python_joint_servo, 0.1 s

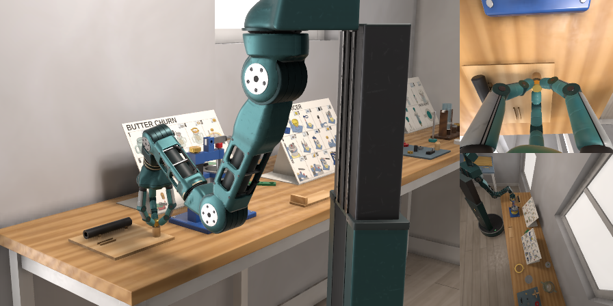R joints 46 19 110 -18 -92 -158, 354 -335 56, 0 0 -100, -25 97 0, 12, tips 0 -14 153, 13 8 153, -12 7 152. Torso joints 688. Base. Camera 215 1206 567, -4 -98 -21, -100 4 0
arm.servo_j([0.804, 0.329, 1.914, -0.323, -1.612, -2.749])
arm.gripper.move(0.012)
arm.move_thumb(0.000, -0.014, 0.153)
arm.move_index(0.013, 0.008, 0.153)
arm.move_middle(-0.012, 0.007, 0.152)
torso.move(0.688)
base.move(0.000, 0.000, 0.000)

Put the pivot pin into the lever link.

arm.servo_j([0.805, 0.367, 1.958, -0.324, -1.687, -2.776])
arm.gripper.move(0.000)
arm.move_thumb(0.000, 0.000, 0.146)
arm.move_index(-0.003, -0.003, 0.143)
arm.move_middle(0.002, -0.001, 0.143)
